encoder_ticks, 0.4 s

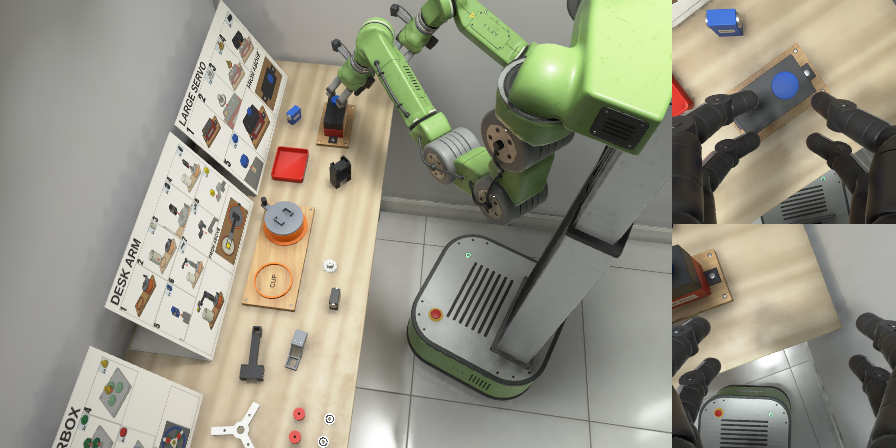R joints -2 -43 80 79 147 106 -125, 506 -183 152, 47 2 -88, 6 -100 1, 108, tips 18 -62 146, 18 62 147, -18 62 147, -18 -62 147. L joints -27 -5 61 59 138 114 -116, 563 -20 138, 37 -9 -93, -25 -97 -1, 38, tips 18 27 147, 18 -27 146, -18 -27 146, -18 27 146. Torso joints 724. Base. Camera 14 884 1276, 28 -42 -86, -86 -51 -3
2029,1562,2954,2947,3718,3255,624,108,18,-62,146,18,62,147,-18,62,147,-18,-62,147,1745,1987,2740,2722,3613,3343,724,38,18,27,147,18,-27,146,-18,-27,146,-18,27,146,724,0,0,2048

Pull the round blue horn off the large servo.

2029,1562,2954,2946,3718,3255,624,108,18,-62,146,18,63,146,-18,63,146,-18,-62,146,1752,2031,2731,2671,3609,3372,704,38,18,27,147,18,-27,146,-18,-27,146,-18,27,147,724,0,0,2048
